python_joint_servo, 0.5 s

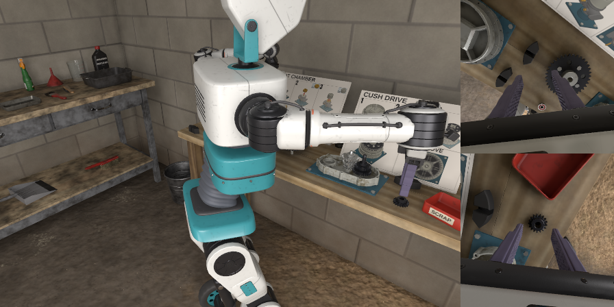R joints 93 26 -105 72 -83 79 -93, 555 -165 885, -1 0 -100, -66 -75 1, 58. L joints 80 95 -69 128 -82 98 110, 301 400 991, 0 0 -100, 97 -24 0, 58. Torso joints 370. Base. Camera -177 -826 1460, 20 86 -47, 97 -24 -3
right.servo_j([1.621, 0.454, -1.825, 1.263, -1.451, 1.371, -1.629])
right.gripper.move(0.058)
left.servo_j([1.397, 1.653, -1.196, 2.241, -1.434, 1.715, 1.927])
left.gripper.move(0.058)
torso.move(0.370)
base.move(0.000, 0.000, 0.000)

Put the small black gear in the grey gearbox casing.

right.servo_j([1.622, 0.459, -1.826, 1.270, -1.454, 1.368, -1.627])
left.servo_j([1.391, 1.724, -1.194, 2.231, -1.428, 1.712, 1.848])
